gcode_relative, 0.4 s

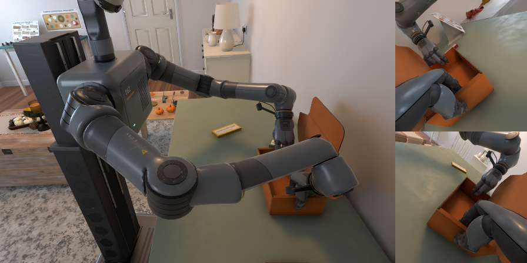R 629 -175 835, -1 0 -100, -8 100 0, 4, tips 17 34 123, 24 55 125, 6 55 124, -13 42 57. L 614 57 832, 0 -1 -100, 0 100 -1, 5, tips 15 -36 124, 24 -58 124, 6 -56 124, -14 -43 56. Base. Camera 427 -690 1406, -13 84 -53, 99 11 -6

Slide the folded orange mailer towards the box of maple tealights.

T1 G91 G1 X-21.6 Y13.0 Z-9.7 A0.0 B0.2 C-4.9 S0.0
T2 G91 G1 X-1.8 Y12.9 Z-8.6 A0.0 B0.0 C-5.0 S0.0
M100 (base) -0.8 0.0 0.0
